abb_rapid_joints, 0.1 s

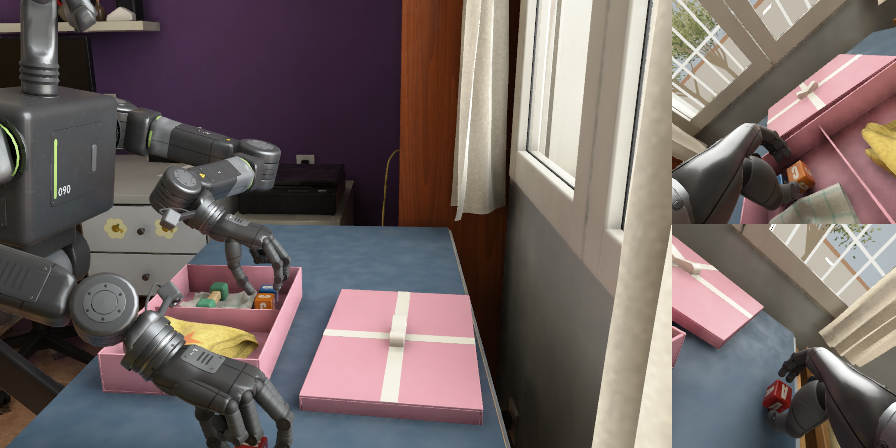R joints 106 72 -119 90 -127 21 -132, 600 -452 41, 26 0 -97, 97 1 26, 50, tips 15 14 124, 24 79 125, 6 79 125, -10 40 66, -22 39 60. L joints 84 8 -91 110 24 -105 100, 482 -51 71, 26 3 -97, -96 -11 -26, 35, tips 15 -21 124, 24 -72 125, 6 -72 125, -10 -41 62, -22 -40 55. Torso joints 184. Base. Camera 820 -1009 469, -20 94 -28, 98 21 -1
T_ROB_R: MoveAbsJ [106.4,72.0,-119.4,90.1,-127.0,21.0,-132.3], vmax, fine, tool0;
T_ROB_R: g_MoveTo 49.6;
T_ROB_R: Set_thumb [14.9,14.4,124.2];
T_ROB_R: Set_index [23.7,79.3,125.2];
T_ROB_R: Set_middle [6.0,78.8,125.1];
T_ROB_R: Set_ring [-9.7,40.4,66.0];
T_ROB_R: Set_little [-21.5,39.4,59.6];
T_ROB_L: MoveAbsJ [84.1,8.0,-91.3,109.9,23.7,-105.5,100.2], vmax, fine, tool0;
T_ROB_L: g_MoveTo 35.5;
T_ROB_L: Set_thumb [15.3,-21.1,124.4];
T_ROB_L: Set_index [23.8,-71.6,125.3];
T_ROB_L: Set_middle [6.0,-71.7,124.9];
T_ROB_L: Set_ring [-10.1,-41.2,61.8];
T_ROB_L: Set_little [-22.0,-39.9,54.8];
Set_torso [183.9];
Set_base [0.0,0.0,0.0];

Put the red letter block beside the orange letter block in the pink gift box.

T_ROB_R: MoveAbsJ [106.4,71.9,-119.5,90.1,-126.9,21.0,-132.4], vmax, fine, tool0;
T_ROB_R: g_MoveTo 50.1;
T_ROB_R: Set_thumb [15.1,14.4,124.0];
T_ROB_R: Set_index [23.8,78.8,125.3];
T_ROB_R: Set_middle [6.0,79.0,125.1];
T_ROB_R: Set_ring [-9.7,40.5,66.3];
T_ROB_R: Set_little [-21.2,39.3,58.8];
T_ROB_L: MoveAbsJ [84.2,7.8,-91.1,109.9,23.9,-105.7,100.1], vmax, fine, tool0;
T_ROB_L: g_MoveTo 35.8;
T_ROB_L: Set_thumb [15.1,-21.3,124.4];
T_ROB_L: Set_index [23.7,-72.1,125.3];
T_ROB_L: Set_middle [6.0,-72.7,124.9];
T_ROB_L: Set_ring [-10.1,-41.2,63.1];
T_ROB_L: Set_little [-21.0,-39.3,58.4];
Set_base [-0.1,0.2,0.0];
